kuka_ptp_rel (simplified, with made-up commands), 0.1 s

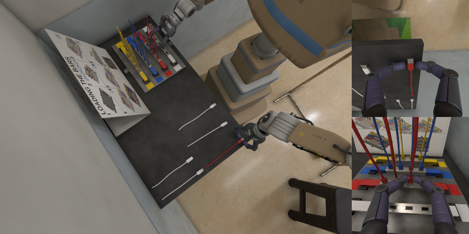R joints -5 9 -4 98 -12 -24 100, 500 -243 56, 89 20 -41, 22 -98 0, 7, tips 0 -11 145, 0 12 146. L joints 78 55 -120 117 -50 -36 65, 312 347 2, 22 5 -97, -20 98 0, 19, tips 0 18 130, 0 -17 131. Torso joints 532. Base. Camera 629 321 860, -11 -22 -97, -91 42 0

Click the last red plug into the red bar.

R: PTP_REL {A1 0.04, A2 -0.03, A3 -0.02, A4 -0.57, A5 0.06, A6 0.50, A7 -0.15}
R: GRIP(0.0)
L: PTP_REL {A1 -0.26, A2 0.03, A3 -0.04, A4 -0.28, A5 0.40, A6 -0.03, A7 -0.41}
L: GRIP(8.2)
